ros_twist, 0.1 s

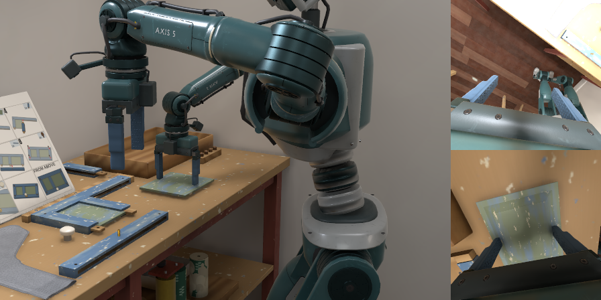R 376 -354 30, 0 0 -100, -94 34 0, 104. L 310 379 303, 0 0 -100, 0 -100 0, 110. Base. Camera 32 1378 583, 12 -96 -26, -99 -12 1

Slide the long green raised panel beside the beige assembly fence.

right_twist: {linear: {x: 0.071, y: 0.092, z: 0.000}, angular: {x: 0.00, y: 0.00, z: 0.00}}
right_gripper: {position: 0.103}
left_twist: {linear: {x: 0.000, y: 0.000, z: 0.000}, angular: {x: 0.00, y: 0.00, z: 0.00}}
left_gripper: {position: 0.110}
cmd_vel: {linear: {x: 0.000, y: 0.000}, angular: {z: 0.00}}
